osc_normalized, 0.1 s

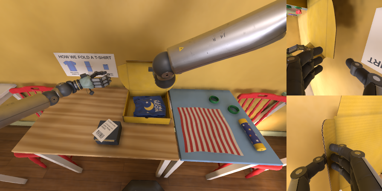R 678 -64 321, 95 0 -31, -31 1 -95, 0, tips 0 -19 144, 23 -1 145, 0 -1 145, -23 -1 144. L 683 251 231, 56 -83 1, 83 56 0, 50, tips 0 34 145, 23 -33 146, 0 -33 147, -23 -33 146. Base. Head 2 46. Camera 134 5 633, 69 2 -72, 3 -100 0

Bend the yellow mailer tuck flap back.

[0.000, 0.001, -0.012, -0.002, -0.045, 0.013, 1.00, 0.000, 0.000, 0.000, 0.000, 0.000, 0.000, 0.000, 0.000, 0.000, 0.000, 0.000, 0.000, 0.000, 0.000, 0.000, 0.000, 0.000, 0.000, 0.21, 0.000, 0.000, 0.000, 0.000, 0.000, 0.000, 0.000, 0.000, 0.000, 0.000, 0.000, 0.000, 0.000, 0.000, 0.000, 0.000, 0.000]
